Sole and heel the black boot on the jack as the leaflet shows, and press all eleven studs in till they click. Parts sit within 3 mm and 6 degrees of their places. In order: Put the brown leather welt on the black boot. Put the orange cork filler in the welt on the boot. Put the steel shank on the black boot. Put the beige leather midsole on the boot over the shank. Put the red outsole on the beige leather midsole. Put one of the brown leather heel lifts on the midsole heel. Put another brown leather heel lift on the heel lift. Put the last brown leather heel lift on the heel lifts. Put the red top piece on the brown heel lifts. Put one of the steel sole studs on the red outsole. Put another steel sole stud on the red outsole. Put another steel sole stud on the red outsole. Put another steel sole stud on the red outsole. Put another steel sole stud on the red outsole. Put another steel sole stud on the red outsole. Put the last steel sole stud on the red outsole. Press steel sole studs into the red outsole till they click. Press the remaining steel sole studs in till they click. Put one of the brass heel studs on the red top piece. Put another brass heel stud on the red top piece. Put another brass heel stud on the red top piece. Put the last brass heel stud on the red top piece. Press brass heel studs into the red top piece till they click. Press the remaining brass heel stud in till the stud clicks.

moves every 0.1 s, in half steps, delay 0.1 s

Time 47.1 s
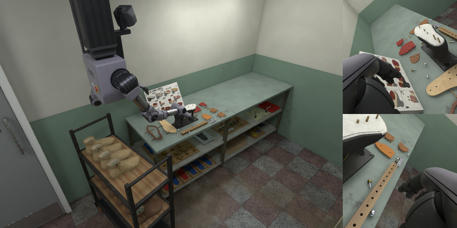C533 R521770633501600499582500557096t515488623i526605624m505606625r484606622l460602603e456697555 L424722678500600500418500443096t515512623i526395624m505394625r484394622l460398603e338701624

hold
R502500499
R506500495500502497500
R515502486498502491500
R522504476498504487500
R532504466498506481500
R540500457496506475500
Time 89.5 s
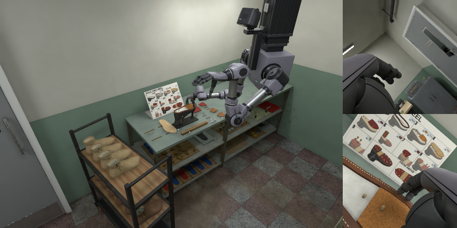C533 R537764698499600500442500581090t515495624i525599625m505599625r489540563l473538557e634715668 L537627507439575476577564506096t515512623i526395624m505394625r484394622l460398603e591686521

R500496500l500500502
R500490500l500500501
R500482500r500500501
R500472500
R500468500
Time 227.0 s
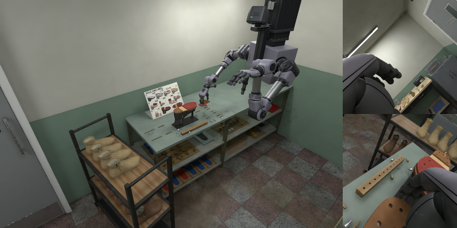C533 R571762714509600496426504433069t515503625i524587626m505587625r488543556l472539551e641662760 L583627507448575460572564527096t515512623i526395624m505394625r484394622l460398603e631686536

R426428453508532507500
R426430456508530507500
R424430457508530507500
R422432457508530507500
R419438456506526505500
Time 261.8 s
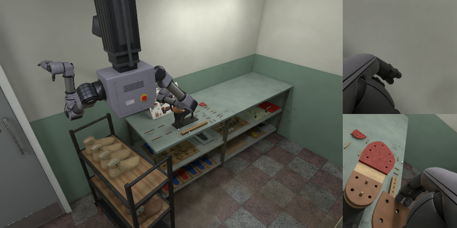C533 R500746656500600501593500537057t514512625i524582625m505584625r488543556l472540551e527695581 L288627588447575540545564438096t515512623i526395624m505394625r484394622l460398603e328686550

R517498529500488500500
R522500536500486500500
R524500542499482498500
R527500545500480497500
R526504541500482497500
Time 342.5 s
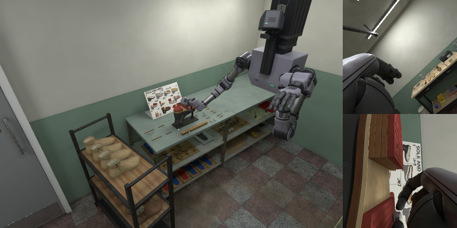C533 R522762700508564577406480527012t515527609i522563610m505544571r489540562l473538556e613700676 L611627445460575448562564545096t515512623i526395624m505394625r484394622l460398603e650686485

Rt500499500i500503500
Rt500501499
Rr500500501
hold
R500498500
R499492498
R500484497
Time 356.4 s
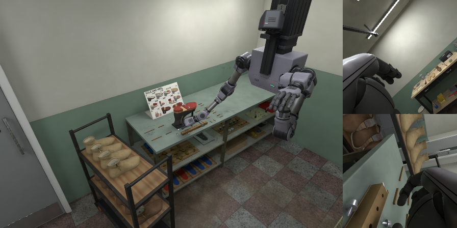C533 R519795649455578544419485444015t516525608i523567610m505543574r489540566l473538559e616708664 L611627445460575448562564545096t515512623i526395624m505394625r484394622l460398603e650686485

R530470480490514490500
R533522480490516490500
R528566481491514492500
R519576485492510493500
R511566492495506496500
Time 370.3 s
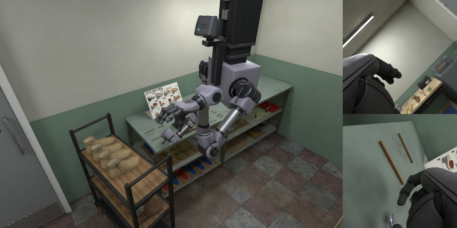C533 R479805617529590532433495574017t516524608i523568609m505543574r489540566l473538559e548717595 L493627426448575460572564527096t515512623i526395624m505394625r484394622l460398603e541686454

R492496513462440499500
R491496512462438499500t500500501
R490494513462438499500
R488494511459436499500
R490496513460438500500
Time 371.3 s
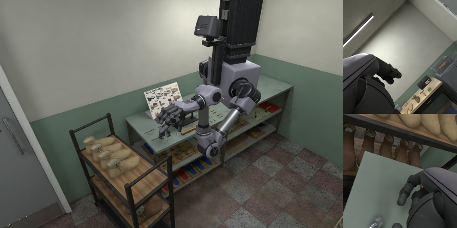C533 R474804621519598490406515468016t516525609i523568609m505543574r489540566l473538559e554708636 L493627426448575460572564527096t515512623i526395624m505394625r484394622l460398603e541686454

R487494510470456497500
R489496506476468498500
R494498505484478499500
R495498504492488499500
R498498501496494498500
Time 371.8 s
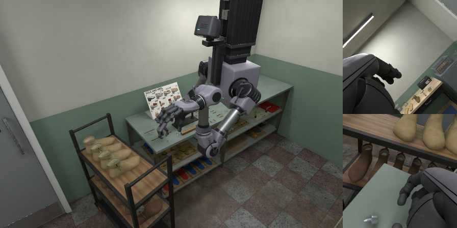C533 R472803622524594478421506439016t516525609i523568609m505543574r489540566l473538559e539705638 L493627426448575460572564527096t515512623i526395624m505394625r484394622l460398603e541686454

hold
hold
R515494493500490500500
R535486486500478500500
R554480479500466500500
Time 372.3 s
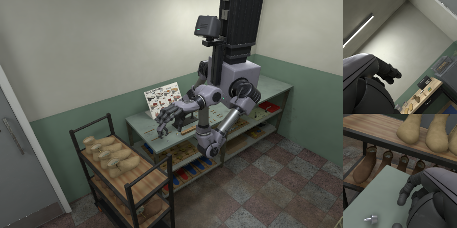C533 R473802622526594478423506436016t516525609i523568609m505543574r489540566l473538559e539704639 L493627426448575460572564527096t515512623i526395624m505394625r484394622l460398603e541686454

R562476476500458500500
R553478477499462498500
R539484483499474498500
R521492491499486498500
hold
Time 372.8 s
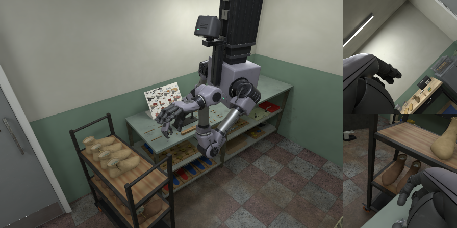C533 R486797617531594486446506416016t516525609i523568609m505543574r489540566l473538559e548704643 L493627426448575460572564527096t515512623i526395624m505394625r484394622l460398603e541686454

hold
R497500500500500500500
R500500500
B501499500
B508495500
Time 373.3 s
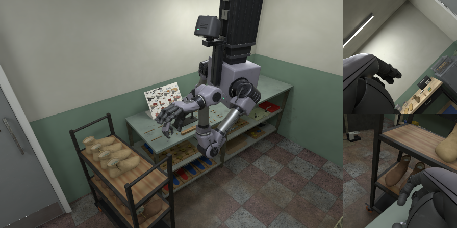C533 R487797616532594487448506415016t516525609i523568609m505543574r489540566l473538559e548704643 L493627426448575460572564527096t515512623i526395624m505394625r484394622l460398603e541686454

B521488500
B534480501
B541476501
B538478501
B525486500
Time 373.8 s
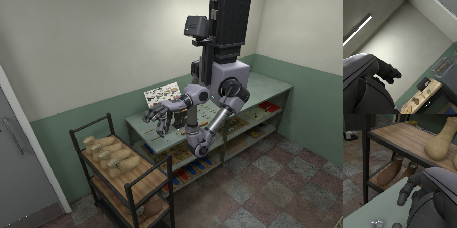C533 R471797619531594487448506415016t516525609i523568609m505543574r489540566l473538559e534704645 L478627429448575460572564527096t515512623i526395624m505394625r484394622l460398603e528686457

hold
hold
hold
hold
hold
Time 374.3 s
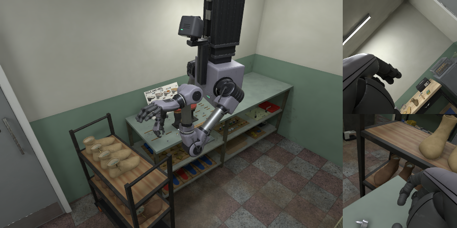C533 R467797620532594487448506415016t516525609i523568609m505543574r489540566l473538559e527704647 L473627429448575460572564527096t515512623i526395624m505394625r484394622l460398603e521686458

hold
R513516498500492500500
R525530493500484500500
R527532492500484500500
R519522495500488500500
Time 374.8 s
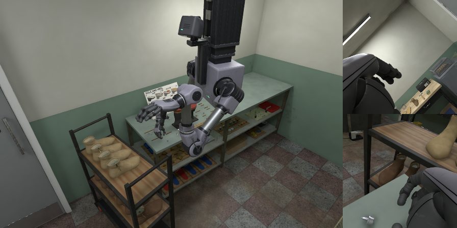C533 R471802619533594489455506411016t516525609i523568609m505543574r489540566l473538559e526706643 L473627429448575459572564527096t515512623i526395624m505394625r484394622l460398603e521686458

R510510500500492500500
R504504499
hold
hold
R506504498499508496500
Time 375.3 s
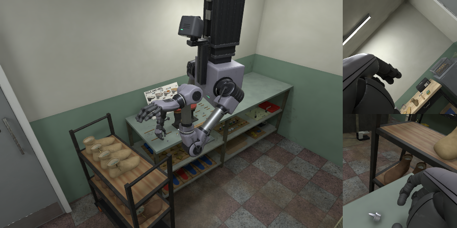C533 R472803619533594491458506409016t516525609i523568609m505543574r489540566l473538559e526706642 L473627429448575460572564527096t515512623i526395624m505394625r484394622l460398603e521686458

R515506496497516490500
R522510496495522486500
R524512495493526485500
R525514493493526485500
R522516493495524486500
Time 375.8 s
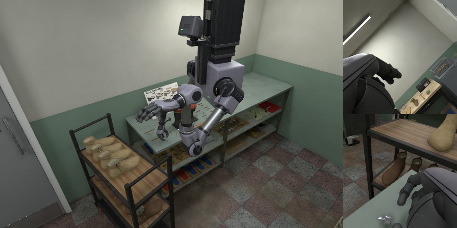C533 R476805618540590481444507417016t516525609i523568609m505543574r489540566l473538559e527706642 L473627429448575460572564527096t515512623i526395624m505394625r484394622l460398603e521686458

R516522495497516490500
R509526496498508494500
R503522498
R502514499
hold
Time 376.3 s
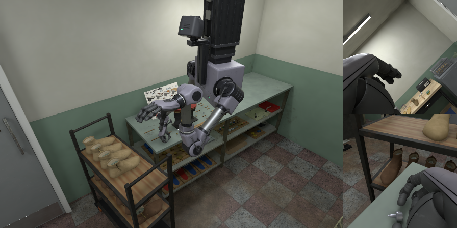C533 R480810616543586475437509423016t516525609i523568609m505543574r489540566l473538559e525708639 L473627429448575459572564527096t515512623i526395624m505394625r484394622l460398603e521686458

hold
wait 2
R501502502
R501504502
R500506500
R500506497
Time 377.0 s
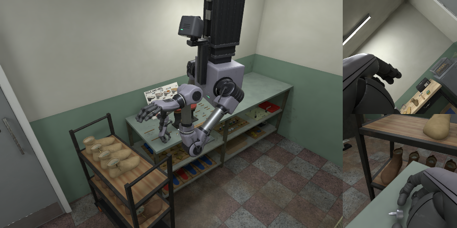C533 R480811616543587475437509423016t516525609i523568609m505543574r489540566l473538559e525708638 L473627429448575460572564527096t515512623i526395624m505394625r484394622l460398603e521686458

R499506498
R500500500t499501500
Ri500500501
hold
R500500500
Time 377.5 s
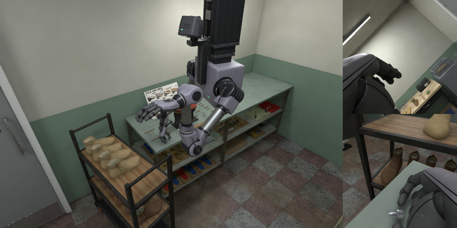C533 R480811616543587475437509423015t516525608i523567609m505543574r489540566l473538559e524708638 L473627429448575460572564527096t515512623i526395624m505394625r484394622l460398603e521686458

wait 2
Rt500502500i500497500
Rt500504500i500495500
R502502499
Rt500503500i500495500
Ri500495500
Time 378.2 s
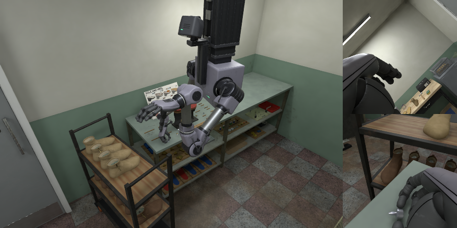C533 R480811616543587475437509423009t516529608i522563609m505543574r489540566l473538559e525708638 L473627429448575460572564527096t515512623i526395624m505394625r484394622l460398603e521686458

Rt500502500i500495500
Rt499502500i499495500
R502502499t499503500i499495500
Rt499500500i500499499
Rt500502499i500498498m500500498r500500498l500500499
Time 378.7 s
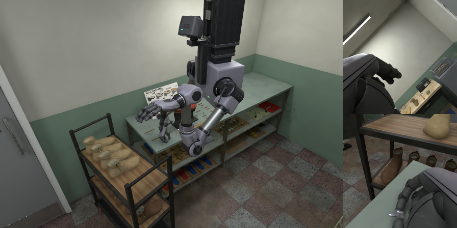C533 R480811616543587475437509423005t516531608i522557610m505543574r489540566l473538559e525708638 L473627429448575460572564527096t515512623i526395624m505394625r484394622l460398603e521686458

Rt500503499i500497498m500500497r500500497l500500497
Rt500504499i500496498m500500497
Rm500500497r500500497
Rm500500497r500500497l500500498
Ri500496499m500500497l500500498
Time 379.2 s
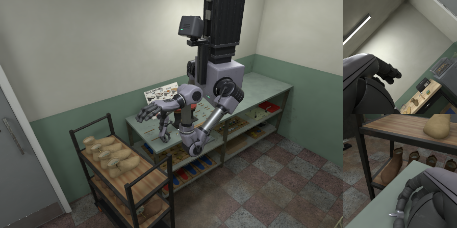C533 R480812616543587475437509423004t516531607i522556609m505544570r489540562l473538556e525708638 L473627429448575460572564527096t515512623i526395624m505394625r484394622l460398603e521686458

Rm500500497r500500497l500500498
Rm500500497r500501498l500501498
R500496500
R498484501
R498470507503504500500i500497498m500501499r500501499l500501499
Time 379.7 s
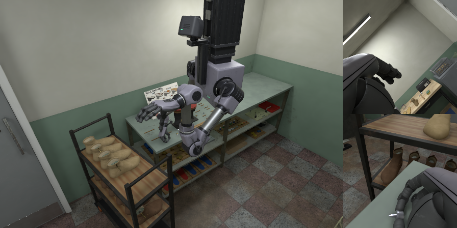C533 R480811616543587475437509423004t515531608i522556610m505544566r488541559l473539553e525708638 L473627429448575460572564527096t515512623i526395624m505394625r484394622l460398603e521686458

R497458515508508501500t501503500i500498499m500501500r500501500
R498452524512512503500m500500501r500500501l500500501
R497456532518518504500m500500502r500500502
R499462538524524505500i500497498
R500464540526526505500
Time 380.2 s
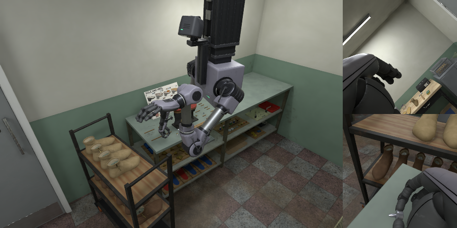C533 R479800622539590481429516432004t516531609i522556610m505544567r488541559l473539554e536703649 L473627429448575460572564527096t515512623i526395624m505394625r484394622l460398603e521686458

R500464540526526508500t501505498i500495498
R500464540526526508500m500500499r500500499l500500499
R501464542528526507500t501506498r500500498
R499464541528528507500m500500498r500501498
R497464542528528507500l500501499
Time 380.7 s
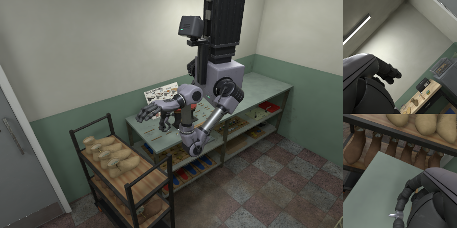C533 R478790634530595496413526458004t516532609i522556610m505544566r488542558l473539553e551693660 L473627429448575460572564527096t515512623i526395624m505394625r484394622l460398603e521686458

R500464543528526507500
R500464543529526505500
R500464543529526505500
R497466542528526507500
R498466544530526507500
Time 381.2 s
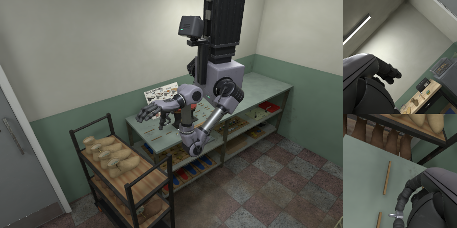C533 R478781646526596513405528486003t516532609i522556610m505544565r488542558l472540552e557687664 L473627429448575460572564527096t515512623i526395624m505394625r484394622l460398603e521686458

R497466542529526505500
R497466540528528507500
R497466542528528507500
R500466543529526505500
R497466542529526505500
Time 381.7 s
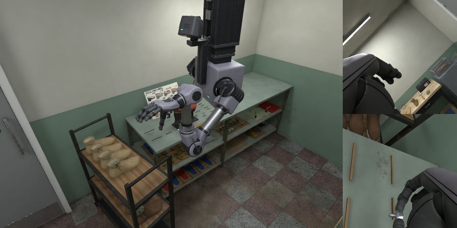C533 R477772656526592528403523513003t516532609i522556610m505544565r488542558l472540552e558685665 L473627429448575460572564527096t515512623i526395624m505394625r484394622l460398603e521686458

R497464542529526505500
R497466542529526505500
R497466542529526505500
R497466542529526505500
R496464544529528505500
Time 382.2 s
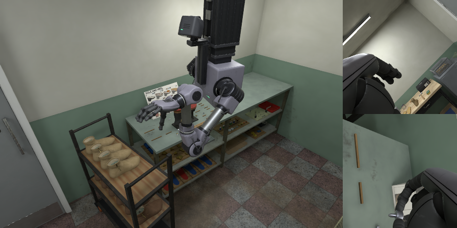C533 R477762669530584546410510542003t516532609i522556610m505544565r488542558l472540552e556687664 L473627429448575459572564527096t515512623i526395624m505394625r484394622l460398603e521686458

R497466542528526507500
R496466541529526505500
R498466544529526505500
R496468541529526505500
R496468544528526504500
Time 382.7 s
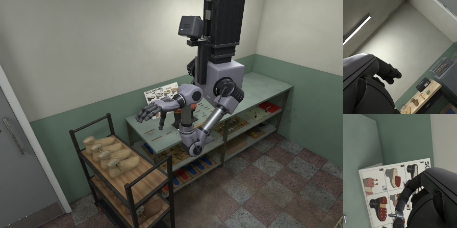C533 R476754679537574556420494560003t516532609i522556610m505544565r488542558l472540552e552690662 L473627429448575459572564527096t515512623i526395624m505394625r484394622l460398603e521686458

R495472536524524505500
R496474531521518504500
R497480525518514504500t501504499i500496498
R499488518511510502500t501503499m500500501l500499501
R499492508506506501500m500500502r500499501
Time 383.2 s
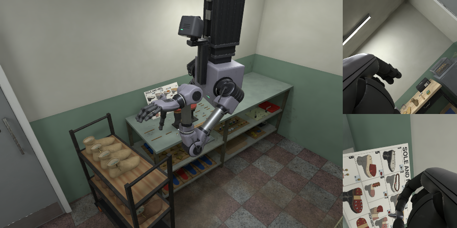C533 R475747688545565562433478571004t516532609i522556610m505544565r488542558l472540553e545693661 L473627429448575459572564527096t515512623i526395624m505394625r484394622l460398603e521686458

Ri500497498r500499502l500499502
Rm500500502
hold
B498502497
B490508485
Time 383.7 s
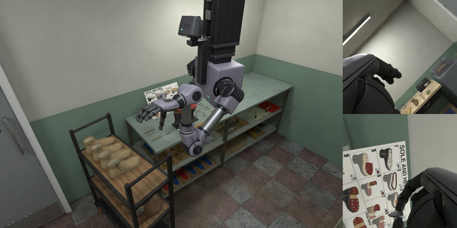C533 R476746688545564562434478572004t516531609i522556610m505544568r488541560l473539554e545693661 L473627429448575460572564527096t515512623i526395624m505394625r484394622l460398603e521686458

R503502500 B479519468
B468530451
B460537440
B458539435
B461536441
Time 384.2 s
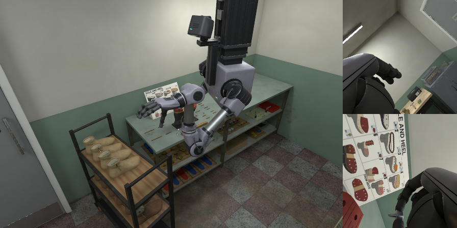C533 R514746692554564554445478581004t516531609i522556610m505544568r488541560l473539554e573693656 L473627436443575468575564516096t515512623i526395624m505394625r484394622l460398603e524686458

B470528454
B482517472
hold
hold
hold
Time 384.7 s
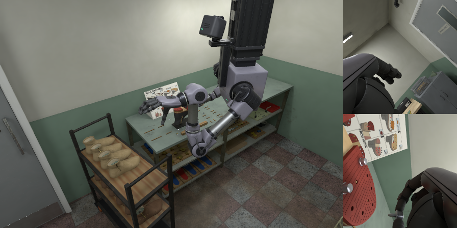C533 R544746691560564548455478586004t516531609i522556610m505544568r488541560l473539554e604693646 L474627442439575475576564507096t515512623i526395624m505394625r484394622l460398603e527686457

hold
hold
hold
R500508500
R500520500
R499532498
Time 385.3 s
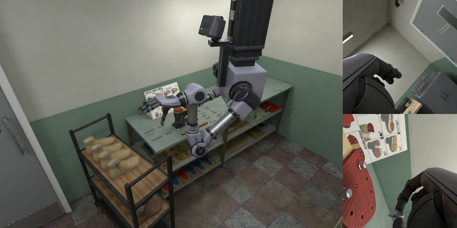C533 R544747691560564548455478586004t516531609i522556610m505544568r488541560l473539554e603694646 L474627442439575475576564507096t515512623i526395624m505394625r484394622l460398603e527686457

R497540500
R497544500500498500500
R500538500
R500528500
R500518500
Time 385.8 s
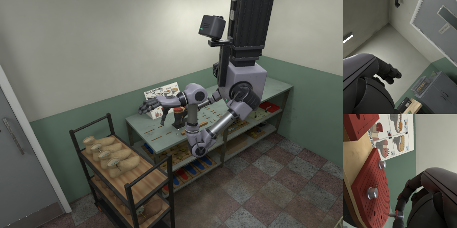C533 R543756691560564548454478586004t516531609i522556610m505544568r488541560l473539554e601699639 L474627442439575474576564507096t515512623i526395624m505394625r484394622l460398603e527686457

R500510500
hold
hold
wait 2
R500502500
R499504498
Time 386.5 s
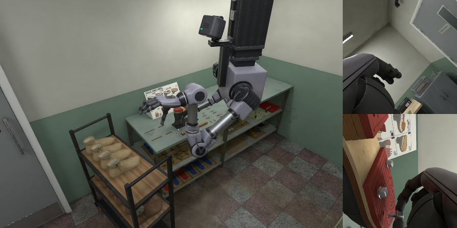C533 R543759691560564548454478586004t516531609i522556610m505544568r488541560l473539554e601701638 L474627442439575475576564507096t515512623i526395624m505394625r484394622l460398603e527686457

R497506500
R497506500
R499506498
hold
R500502500
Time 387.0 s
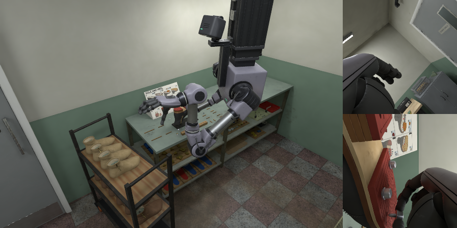C533 R543760691560564548454478586004t516531609i522556610m505544568r488541560l473539554e600702637 L474627442439575474576564507096t515512623i526395624m505394625r484394622l460398603e527686457

R500502500
R500502500
R500502500
R498502501
R500504500
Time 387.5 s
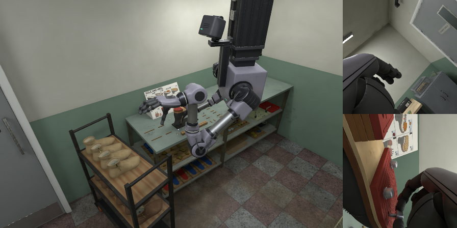C533 R543761691560564548454478586004t516531609i522556610m505544568r488541560l473539554e600702636 L474627442439575475576564507096t515512623i526395624m505394625r484394622l460398603e527686457

hold
hold
R500500500
hold
hold
